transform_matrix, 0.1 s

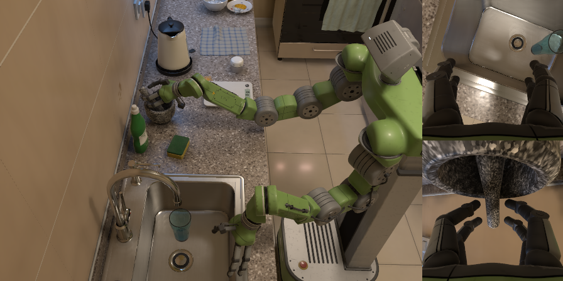R 857 -226 1026, 80 -34 -49, 36 93 -5, 44, tips 19 -30 146, 18 30 147, -18 30 146, -18 -30 146. L 537 431 972, 39 13 -91, 32 -95 0, 126, tips 18 74 147, 18 -74 147, -18 -74 147, -18 74 147. Camera 573 1018 2112, 2 -68 -74, -100 -3 0
right matrix: -0.472 0.360 0.805 0.857 0.134 0.931 -0.339 -0.226 -0.872 -0.052 -0.487 1.026; gripper: 0.044; thumb: 0.019 -0.030 0.146; index: 0.018 0.030 0.147; middle: -0.018 0.030 0.146; ring: -0.018 -0.030 0.146
left matrix: 0.862 0.324 0.389 0.537 0.297 -0.946 0.129 0.431 0.410 0.004 -0.912 0.972; gripper: 0.126; thumb: 0.018 0.074 0.147; index: 0.018 -0.074 0.147; middle: -0.018 -0.074 0.147; ring: -0.018 0.074 0.147

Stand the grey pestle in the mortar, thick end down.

right matrix: -0.472 0.360 0.805 0.856 0.133 0.931 -0.339 -0.226 -0.872 -0.053 -0.487 1.027; thumb: 0.019 -0.029 0.146; index: 0.018 0.030 0.146; middle: -0.018 0.030 0.147; ring: -0.018 -0.030 0.147
